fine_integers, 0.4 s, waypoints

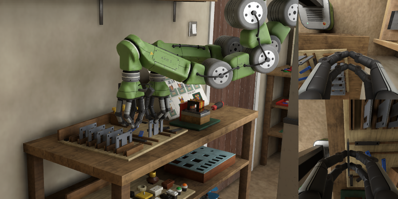R 366 297 108, 0 1 -100, 100 6 0, 0, tips 18 -6 145, 18 8 146, -18 8 146, -18 -6 146. L 330 498 139, 0 0 -100, 0 100 0, 0, tips 18 8 144, 18 -4 144, -18 -6 144, -18 6 144. Base. Camera -522 1554 536, 58 -79 -22, -80 -60 2
36643,29692,10767,-21449,-22872,-50,0,1843,-629,14511,1842,769,14578,-1842,758,14607,-1842,-643,14592,32975,49787,13938,47,31415,-40,0,1835,810,14381,1842,-444,14410,-1842,-618,14396,-1842,611,14362,0,0,0

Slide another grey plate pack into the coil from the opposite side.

36657,30110,10710,-21491,-22911,35,0,1843,2116,12570,1842,-3383,11352,-1842,-3508,11235,-1842,3541,11273,33008,50205,13718,37,31415,-82,0,1835,644,14311,1842,-129,14279,-1842,-227,14260,-1842,192,14218,-239,-5587,1
